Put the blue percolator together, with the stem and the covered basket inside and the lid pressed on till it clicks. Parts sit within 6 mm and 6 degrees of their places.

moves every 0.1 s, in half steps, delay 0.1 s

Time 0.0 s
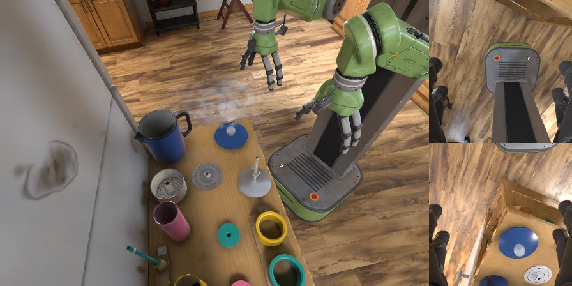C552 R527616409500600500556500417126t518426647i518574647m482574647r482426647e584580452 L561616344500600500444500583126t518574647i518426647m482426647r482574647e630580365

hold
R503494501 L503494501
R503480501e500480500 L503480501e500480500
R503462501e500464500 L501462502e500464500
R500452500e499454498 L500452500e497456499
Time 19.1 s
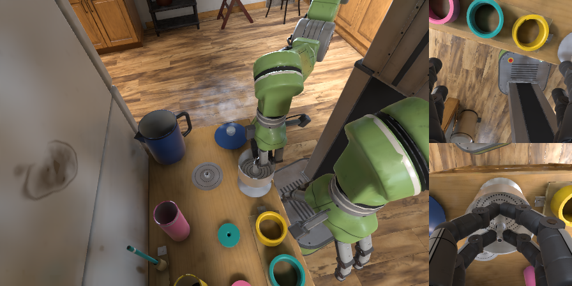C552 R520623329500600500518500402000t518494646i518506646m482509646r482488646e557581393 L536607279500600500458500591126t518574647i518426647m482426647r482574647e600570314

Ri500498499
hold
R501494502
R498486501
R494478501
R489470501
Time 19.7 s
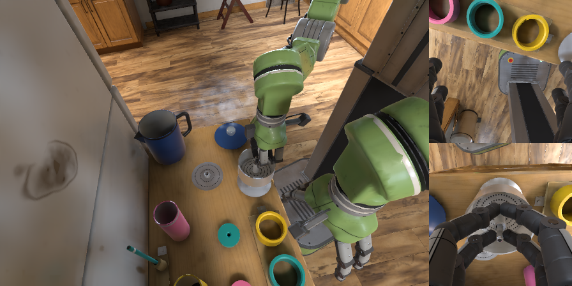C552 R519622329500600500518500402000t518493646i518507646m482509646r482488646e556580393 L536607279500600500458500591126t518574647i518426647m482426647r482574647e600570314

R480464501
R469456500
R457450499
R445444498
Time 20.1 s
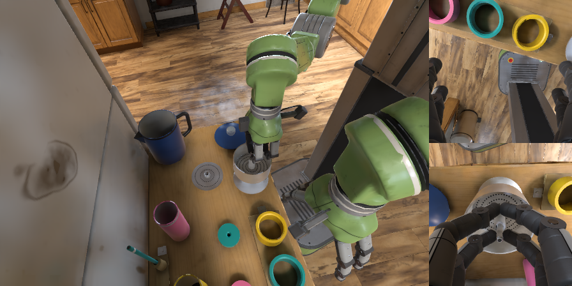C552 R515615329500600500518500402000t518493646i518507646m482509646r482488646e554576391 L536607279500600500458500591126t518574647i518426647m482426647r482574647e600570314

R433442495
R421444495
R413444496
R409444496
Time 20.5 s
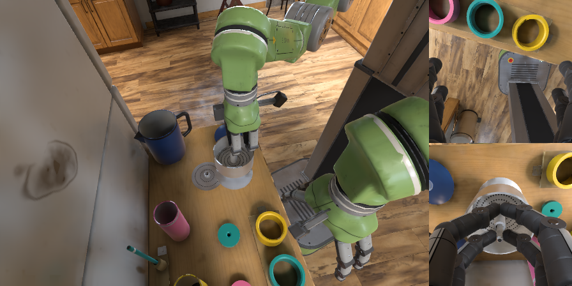C552 R501604328501600500518500402000t518493646i518507646m482509646r482488646e546566385 L536607279500600500458500591126t518574647i518426647m482426647r482574647e600570314

R405446498
R404448501
R405452507e439444477 Le499502498
R409454514
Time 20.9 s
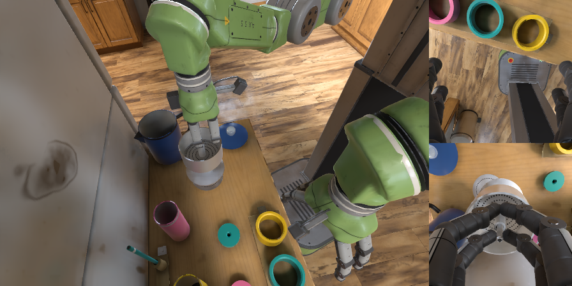C552 R484594327501600500518500402000t518493646i518507646m482509646r482488646e534556377 L536607279500600500458500591126t518574647i518426647m482426647r482574647e600570314

R416460524
R424466536
R435472548
R444480562
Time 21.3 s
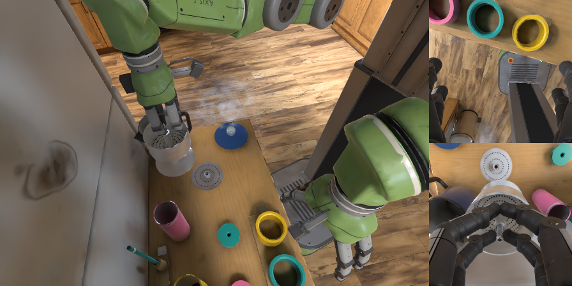C552 R464585331501600500518500402000t518493646i518507646m482509646r482488646e522546376 L536607279500600500458500591126t518574647i518426647m482426647r482574647e600570314

R455486572
R464490576
R472494574
R478498572
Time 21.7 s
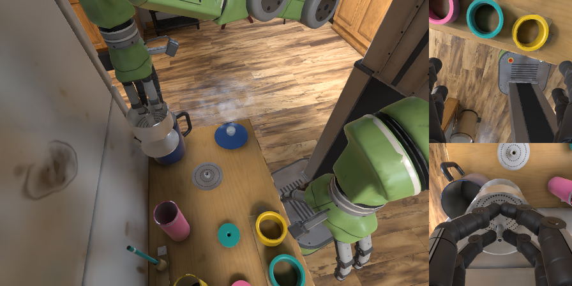C552 R453582345500600500518500402000t518493646i518507646m482509646r482488646e517543381 L536607279500600500458500591126t518574647i518426647m482426647r482574647e600570314

R483498564
R487500555
R492500542
R495500531
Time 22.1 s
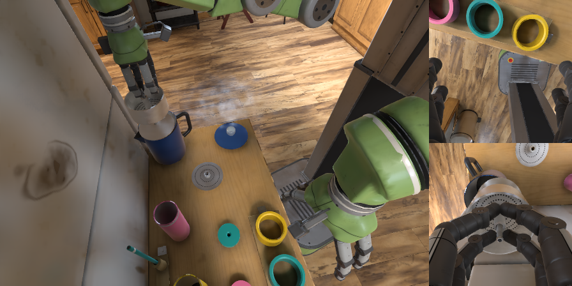C552 R449582358500600500518500402000t518493646i518507646m482509646r482488646e517543387 L536607279500600500458500591126t518574647i518426647m482426647r482574647e600570314

R497498521
R498498514
R500498509
hold
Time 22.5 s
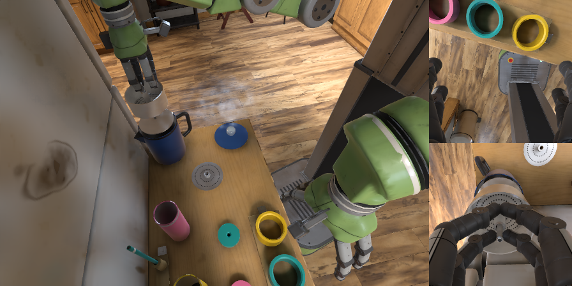C552 R448582363500600500518500402000t518493646i518507646m482509646r482488646e517543389 L536607279500600500458500591126t518574647i518426647m482426647r482574647e600570314

hold
hold
hold
hold
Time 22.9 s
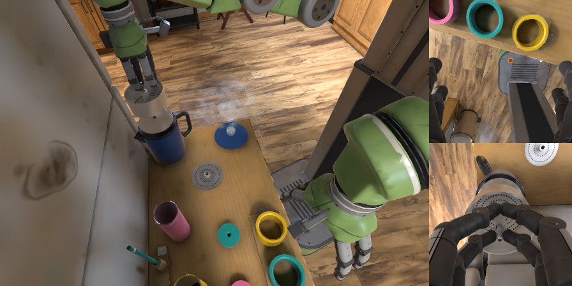C552 R448582364500600500518500402000t518493646i518507646m482509646r482488646e517543390 L536607279500600500458500591126t518574647i518426647m482426647r482574647e600570314

hold
hold
R503500501
R502504499
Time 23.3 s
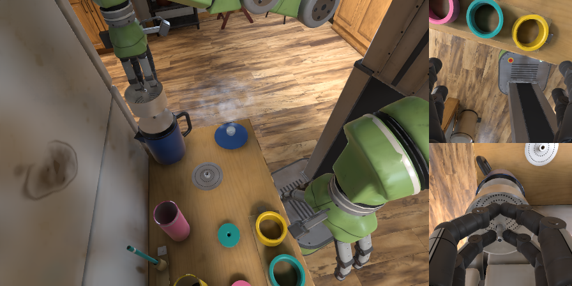C552 R448582364500600500518500402000t518493646i518507646m482509646r482488646e517543389 L536607279500600500458500591126t518574647i518426647m482426647r482574647e600570314

R502508499
R501512502
R501524502
R503538501
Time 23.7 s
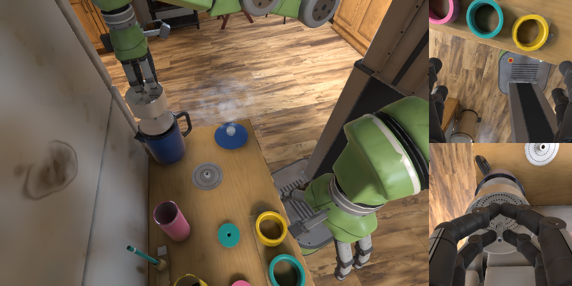C552 R447584363500600500518500402000t518493646i518507646m482509646r482488646e516545389 L536607279500600500458500591126t518574647i518426647m482426647r482574647e600570314

R503554501e505540502
R503570501e506544504
R503580501
R503584501
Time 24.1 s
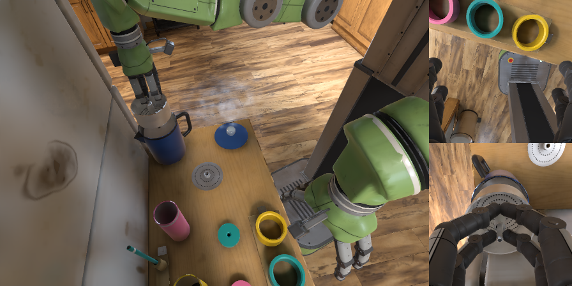C552 R447595363500600500518500402000t518493646i518507646m482509646r482488646e517552390 L536607279500600500458500591126t518574647i518426647m482426647r482574647e600570314

R503584501
R503578501 L503500501
R503562501
R503548501
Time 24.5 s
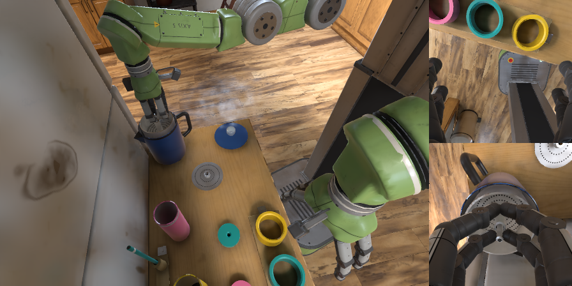C552 R447613363501600500518500402000t518493646i518507646m482509646r482488646e518563390 L536607279500600500458500591126t518574647i518426647m482426647r482574647e600570314

R503534501
R503524501
hold
R503502501
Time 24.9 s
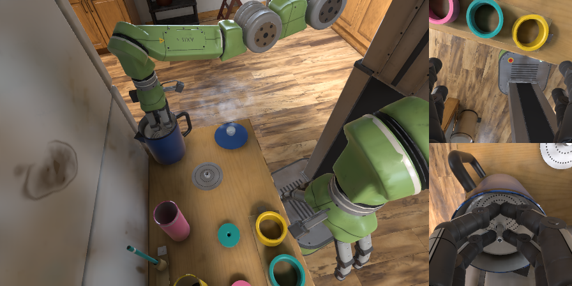C552 R447621363500600500518500402000t518493646i518507646m482509646r482488646e519567390 L536607279500600500458500591126t518574647i518426647m482426647r482574647e600570314

hold
hold
hold
hold
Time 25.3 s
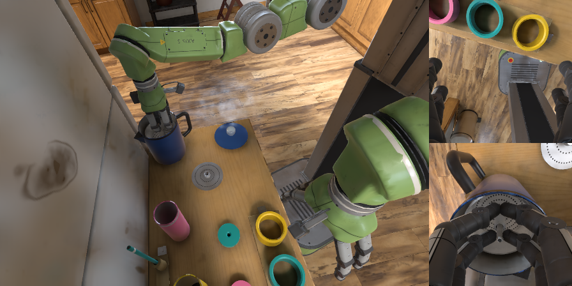C552 R448622363500600500518500402000t518493646i518507646m482509646r482488646e519568391 L536607279500600500458500591126t518574647i518426647m482426647r482574647e600570314

Rt500501499i500498499
Rt500498500i500501500m500499499r500502499
Rt500493501i500506501m500504500r500498500
Rt500492501i500509501m500506500r500497500
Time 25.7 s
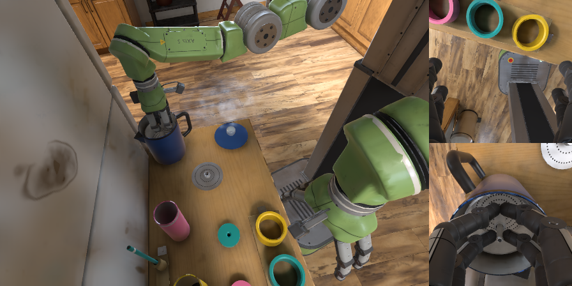C552 R448622363500600500518500402000t518493646i518507646m482510647r482488646e519568391 L536607279500600500458500591126t518574647i518426647m482426647r482574647e600570314

Rm500506500r500497500
Rm500503500
hold
hold
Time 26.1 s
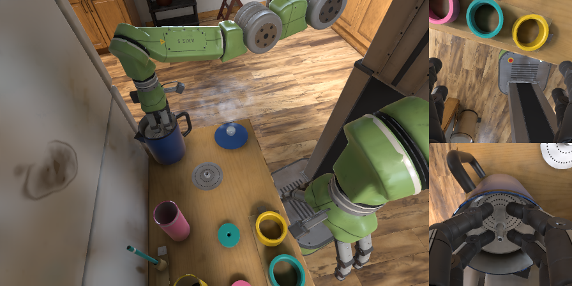C552 R447621364500600500518500402014t518485647i518515647m482515646r482485646e519568391 L536607279500600500458500591126t518574647i518426647m482426647r482574647e600570314

R502492499
R502472499
R509452496
R525440483
R548448467501500497500
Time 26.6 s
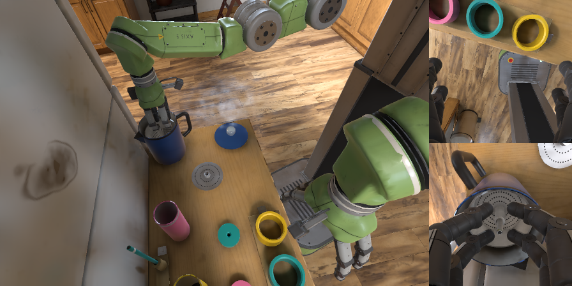C552 R448616363500600500518500402015t518485647i518515647m482515646r482484646e519566390 L536607279500600500458500591126t518574647i518426647m482426647r482574647e600570314

R570468447501502493500
R586492435502500490500
R592506429502500490500e539500480
R589518431502500490500e538506481
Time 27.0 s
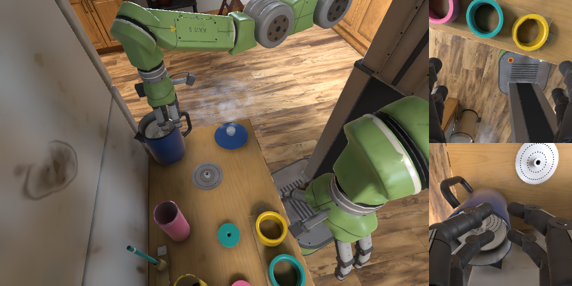C552 R460610353503600501518500402015t518485647i518516647m482515646r482484646e526563387 L536607279500600500458500591126t518574647i518426647m482426647r482574647e600570314

R582540437502500490500e530518483
R570566447501500488500
R552588461501500488500
R534598474500500491500
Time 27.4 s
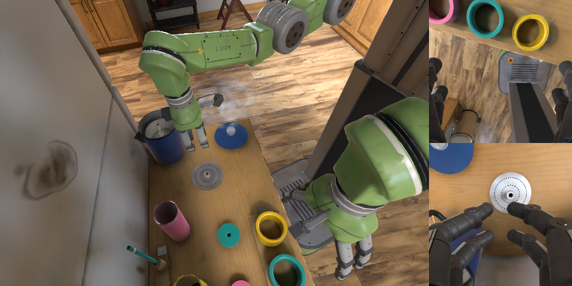C552 R477617340510599502518501402015t518485647i518516647m482515646r482484646e533567384 L536607279500600500458500591126t518574647i518426647m482426647r482574647e600570314

R518598487499500494500
R507584496499500494500
R503562501
R499540503499500498500
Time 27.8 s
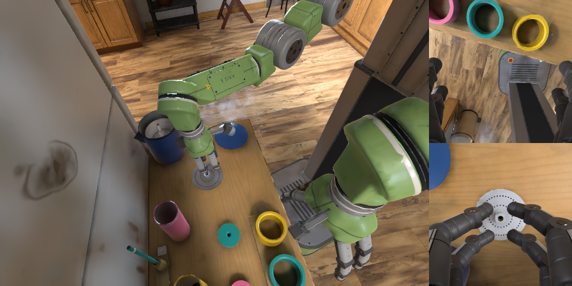C552 R482637336516599503518501402015t518485647i518516647m482515646r482484646e533576382 L536607279500600500458500591126t518574647i518426647m482426647r482574647e600570314

hold
R501504502
hold
hold
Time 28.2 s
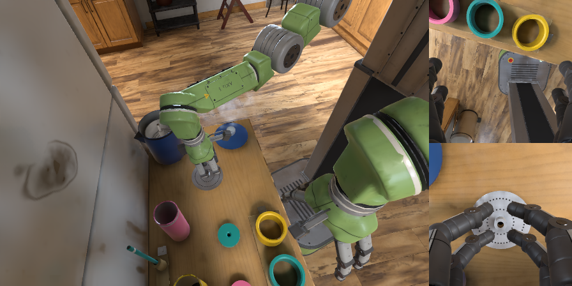C552 R482642336517598503518500402015t518485647i518516647m482515646r482484646e532578382 L536607279500600500458500591126t518574647i518426647m482426647r482574647e600570314

R501510502t500495500i500504500m500504500r500496500
R501524502t500493500i500507500m500507500r500493500
R500536504
R501538502
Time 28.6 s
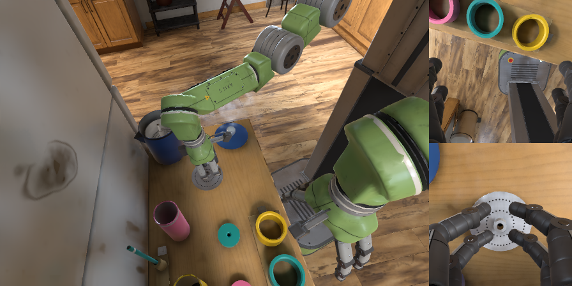C552 R482645336517598503518500402022t518481647i518519647m482518646r482481646e532579382 L536607279500600500458500591126t518574647i518426647m482426647r482574647e600570314

R501532502
R503522501
R501510502
hold
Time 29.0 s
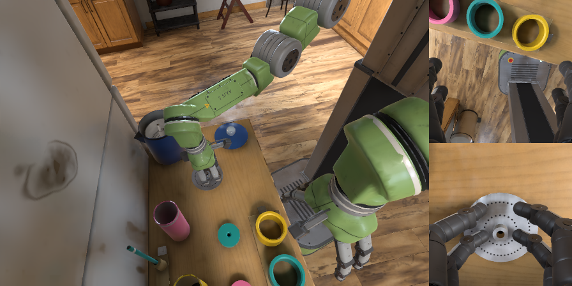C552 R482651336517598503518500402028t518478647i518522647m482522647r482478646e532581382 L536607279500600500458500591126t518574647i518426647m482426647r482574647e600570314

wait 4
R501500502
hold
hold
hold
Rt500505500i500495500m500495500r500505500
hold
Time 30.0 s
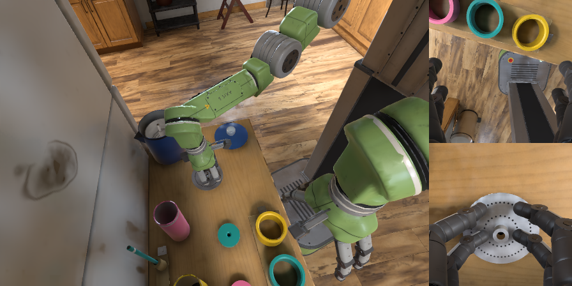C552 R482652336517599503518500402028t518478647i518522647m482522647r482478646e532582382 L536607279500600500458500591126t518574647i518426647m482426647r482574647e600570314

Rt500505500i500495500m500495500
Rt500505500i500495500m500495500r500505500
Rt500505500i500495500m500495500r500505500
Rt500505500i500495500m500498500r500505500
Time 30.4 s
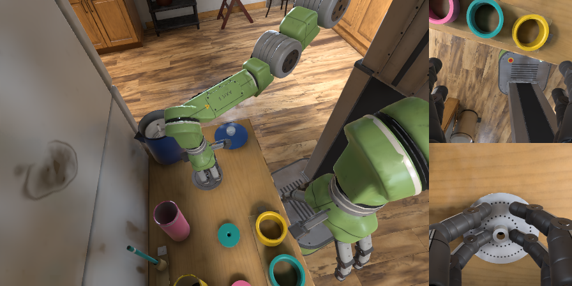C552 R482652336517599503518500402017t518484647i518517647m482517647r482482647e532582382 L536607279500600500458500591126t518574647i518426647m482426647r482574647e600570314

Rt500505500i500495500m500500499r500499500
Rt500505500i500495500
R501500502t500505500i500494500
Rt500505500i500494500
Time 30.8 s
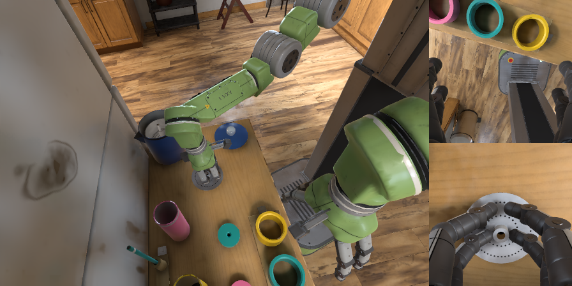C552 R482652336517599503518500402004t518491647i518511647m482517647r482483647e532582382 L536607279500600500458500591126t518574647i518426647m482426647r482574647e600570314

Rt500502500i500497500r500501500
Rt500503498i500495497m500495499r500507498
R503488501500502500500t500506496i500491495m500490497r500512496
R503468501500506500500t500505497i500492496m500491497r500510497
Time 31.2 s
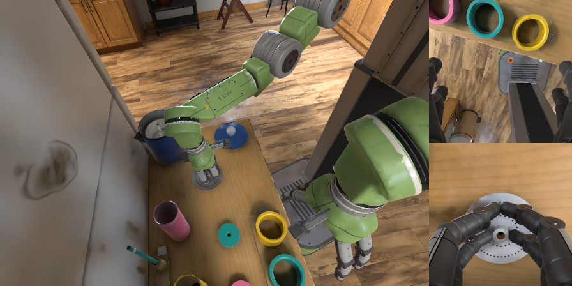C552 R482652337517599503518500402000t518494646i518507646m482516646r482484647e532582382 L536607279500600500458500591126t518574647i518426647m482426647r482574647e600570314

R501442502500510500500t500502499i500497499m500496499r500504499
R499416503500514500500
R496400506500516500500r500504498
R491392509500518500500t500502499i500497498
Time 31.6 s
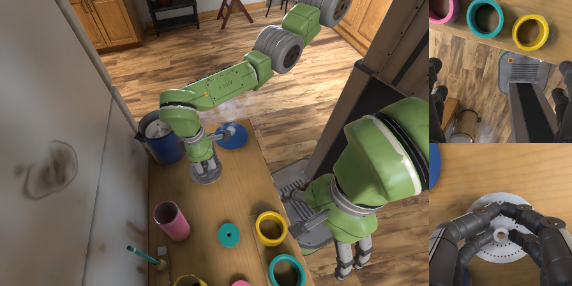C552 R481639337517599502510500400000t518494646i518507646m482516646r482484647e532579383 L536607279500600500458500591126t518574647i518426647m482426647r482574647e600570314

R479392517500522500500
R467396528501526497500
R450412538501528497500e465436506 Le499502498
R431432550500528500500i500497499
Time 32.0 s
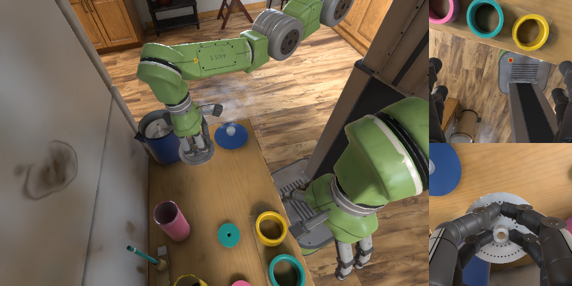C552 R478620340517599499496500400000t518494646i518507646m482516646r482484646e530570384 L536607279500600500458500591126t518574647i518426647m482426647r482574647e600570314

R419458561500526500500
R412482566500522500500
R414494565500516500500
R422500559500514500500
